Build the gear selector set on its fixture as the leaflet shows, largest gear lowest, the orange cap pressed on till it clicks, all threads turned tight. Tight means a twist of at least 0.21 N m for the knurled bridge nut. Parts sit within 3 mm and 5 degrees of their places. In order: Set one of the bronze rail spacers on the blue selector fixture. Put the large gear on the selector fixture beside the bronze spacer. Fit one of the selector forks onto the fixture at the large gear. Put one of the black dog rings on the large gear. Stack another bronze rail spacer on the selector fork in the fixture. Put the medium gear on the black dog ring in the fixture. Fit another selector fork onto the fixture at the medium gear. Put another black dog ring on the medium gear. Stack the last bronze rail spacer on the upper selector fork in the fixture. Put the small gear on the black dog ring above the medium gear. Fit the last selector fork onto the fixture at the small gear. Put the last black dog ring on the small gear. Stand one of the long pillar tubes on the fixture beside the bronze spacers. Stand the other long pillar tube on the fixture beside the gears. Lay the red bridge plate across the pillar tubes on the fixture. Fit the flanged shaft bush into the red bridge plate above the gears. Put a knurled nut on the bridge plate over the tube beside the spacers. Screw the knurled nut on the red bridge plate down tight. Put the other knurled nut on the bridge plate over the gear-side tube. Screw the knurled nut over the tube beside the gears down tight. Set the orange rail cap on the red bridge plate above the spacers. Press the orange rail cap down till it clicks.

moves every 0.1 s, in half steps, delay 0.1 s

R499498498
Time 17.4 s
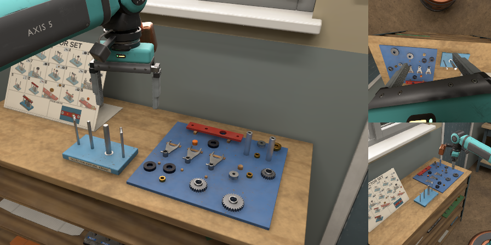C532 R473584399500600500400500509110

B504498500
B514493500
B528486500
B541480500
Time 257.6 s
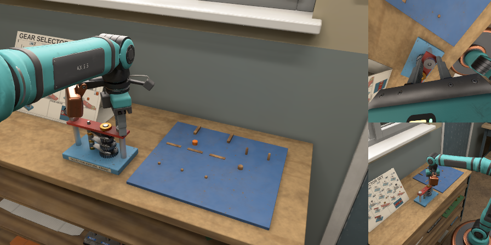C532 R459628441500600501546501411034

R500498498500418500486
R498496500500454500500
R500498498499480498500
hold
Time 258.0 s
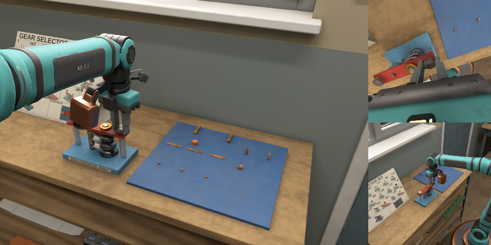C532 R459628441499600501586501448027

R500498498500500498491
hold
hold
R500498498500524500500
R500498498500552500500
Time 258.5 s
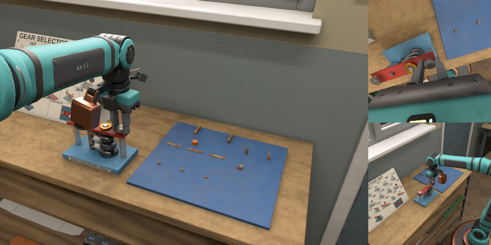C532 R459628441500600500587500450027

R500498498500588500500
R500498498500612500500
R500498498500628500500
R500498498500632502500
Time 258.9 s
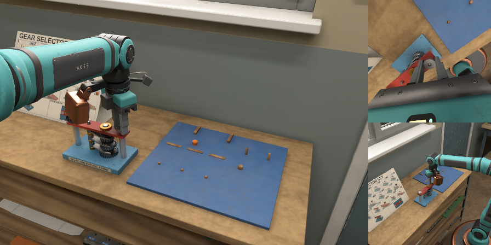C532 R459628441500600500557500418027

R499498498500632502500
R500498498500632500500
R500498498500632500500
R500498500500632500500
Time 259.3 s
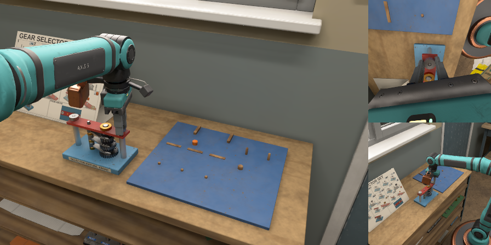C532 R459628441500600500480500402027

R500498500500632500500
R500498500500632500500
R500498500500632500500
R500498500500634500500
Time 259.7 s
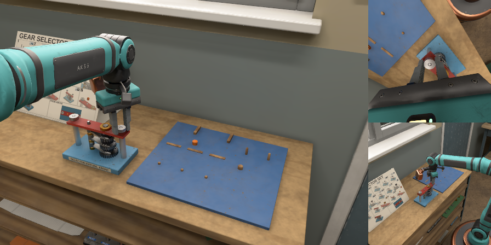C532 R459628441500600500415499447027

R500498500500634500500
R500498500500634498500
R500498500500632498500
R500498500500632498500
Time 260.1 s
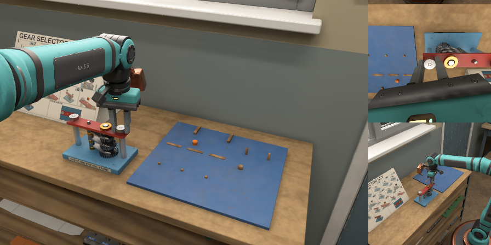C532 R459628441499600500403499525027

R500498500500632498500
R502498500500632500500
R502498500500632500500
R502498499500632500500
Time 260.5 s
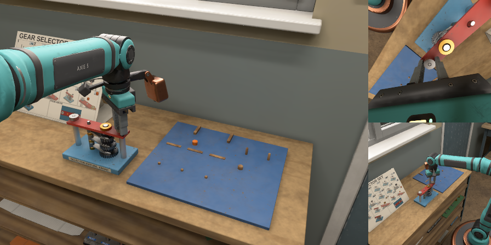C532 R459628441499600500452499588027

R502498499498632500500
R502498499498632500500
R500498498498632500500
R500498498498632500500
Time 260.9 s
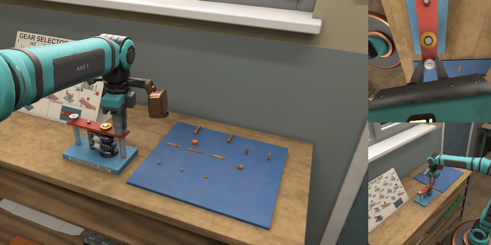C532 R459628441499600501530500595027

R500498498498634500500
R500498498500634500500
R500498498500620500500
R500498498500600500510
